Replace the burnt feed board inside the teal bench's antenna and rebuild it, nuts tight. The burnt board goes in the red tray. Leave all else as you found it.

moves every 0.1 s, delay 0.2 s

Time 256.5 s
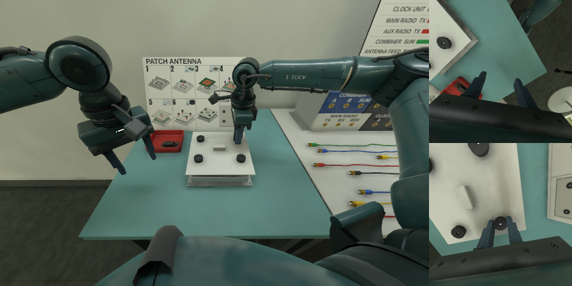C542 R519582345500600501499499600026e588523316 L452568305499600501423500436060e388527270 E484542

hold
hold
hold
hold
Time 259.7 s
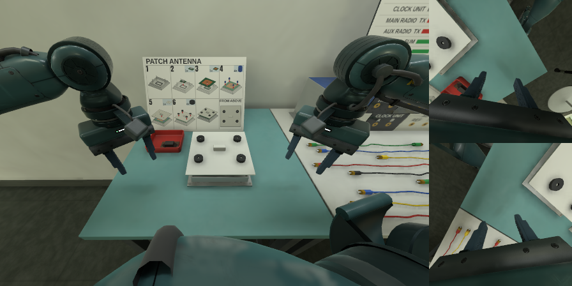C542 R553568306500600500424500565060e622533283 L452568306499600501423499437060e388527270 E484542

hold
hold
hold
hold
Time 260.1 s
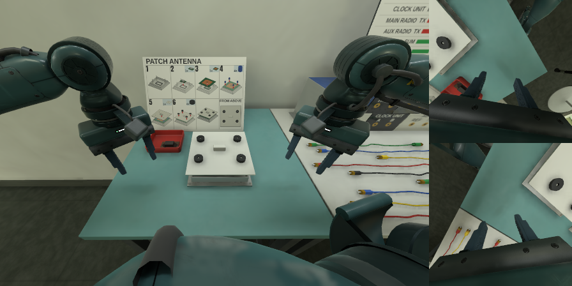C542 R553568306500600500424500565060e622533283 L452568306499600501423499437060e388527270 E484542

done
